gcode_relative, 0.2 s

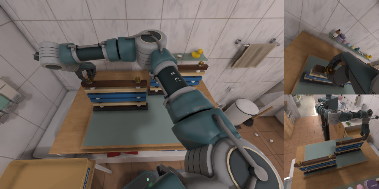R 635 -32 1144, 1 0 -100, 70 -72 0, 18, tips 14 30 124, 24 64 125, 6 63 124, -10 43 56, -22 42 51. Base. Head -32 50. Camera 120 -44 1528, 55 -34 -76, -53 -85 0

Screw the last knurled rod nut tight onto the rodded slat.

G91 G1 X-0.4 Y0.0 Z-0.2 A0.1 B0.3 C-16.3 S3.2
M100 (thumb) 0.9 1.2 -1.1
M100 (middle) 0.0 -0.7 -1.0
